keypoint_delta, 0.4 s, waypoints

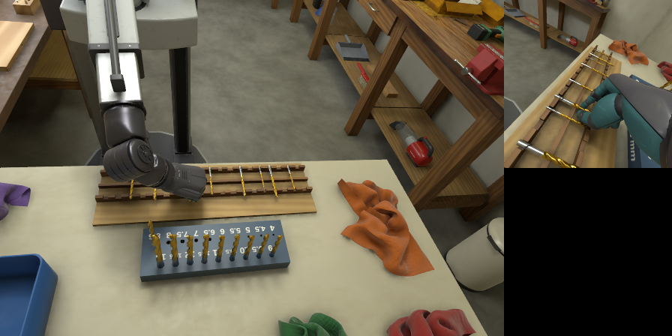R -66 639 463, -6 96 29, 99 1 16, 0, tips 20 38 123, 21 57 122, 6 29 74, -9 26 81, -17 28 71. Base. Camera 1468, 11 75 65, 99 -15 0

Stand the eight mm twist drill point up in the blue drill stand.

R500500500495500499504500501t502507497i499494498m500500500r500500500l500500500 B500500500
